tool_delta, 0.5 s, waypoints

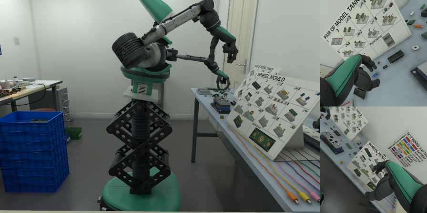R 256 38 903, 1 100 0, 96 -1 28, 68, tips 15 5 124, 23 88 125, 6 88 125, -10 40 66, -21 39 59. L 455 263 1511, 2 100 1, -100 2 -1, 31, tips 15 -24 124, 23 -70 125, 6 -70 125, -10 -40 66, -21 -39 59. Base. Camera 1164, 0 26 97, 100 -2 0

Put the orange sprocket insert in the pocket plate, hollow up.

R500500500500500500499t500500500i500500500l500500500 L313420539499500500501t499501500i500499501m500499501r500500499l500500499 B500500500
